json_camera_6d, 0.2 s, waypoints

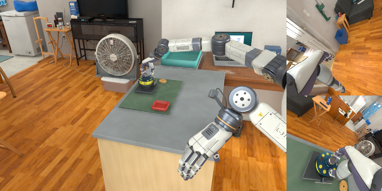R 30 -135 1547, 3 88 48, -82 -25 52, 32, tips 14 25 124, 23 75 126, 6 69 125, -10 40 66, -21 39 60. L 163 198 695, 4 88 47, 93 -20 30, 96, tips 15 12 123, 21 -106 124, 4 -106 125, -13 -107 122, -28 -104 102. Base. Camera 729, -4 -88 -47
{"right": {"position": [0.030, -0.135, 1.547], "rotation": [-0.573, 0.407, -0.712, -0.819, -0.249, 0.517], "gripper": 0.032, "thumb": [0.014, 0.025, 0.124], "index": [0.023, 0.075, 0.126], "middle": [0.006, 0.069, 0.125], "ring": [-0.010, 0.040, 0.066], "little": [-0.021, 0.039, 0.060]}, "left": {"position": [0.163, 0.198, 0.695], "rotation": [-0.356, -0.429, 0.830, 0.934, -0.198, 0.299], "gripper": 0.096, "thumb": [0.015, 0.012, 0.123], "index": [0.021, -0.106, 0.124], "middle": [0.004, -0.106, 0.125], "ring": [-0.013, -0.107, 0.122], "little": [-0.028, -0.104, 0.102]}, "base": [0.000, 0.000, 0.000]}

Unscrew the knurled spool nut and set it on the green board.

{"right": {"position": [0.014, -0.124, 1.524], "rotation": [-0.568, 0.410, -0.714, -0.822, -0.243, 0.514], "gripper": 0.030, "thumb": [0.015, 0.024, 0.124], "index": [0.024, 0.069, 0.126], "middle": [0.006, 0.070, 0.125], "ring": [-0.010, 0.040, 0.066], "little": [-0.021, 0.039, 0.059]}, "left": {"position": [0.161, 0.200, 0.694], "rotation": [-0.357, -0.431, 0.829, 0.934, -0.200, 0.298], "gripper": 0.096, "thumb": [0.015, 0.012, 0.123], "index": [0.021, -0.106, 0.124], "middle": [0.004, -0.106, 0.125], "ring": [-0.013, -0.107, 0.122], "little": [-0.028, -0.104, 0.102]}, "base": [0.000, 0.000, 0.001]}
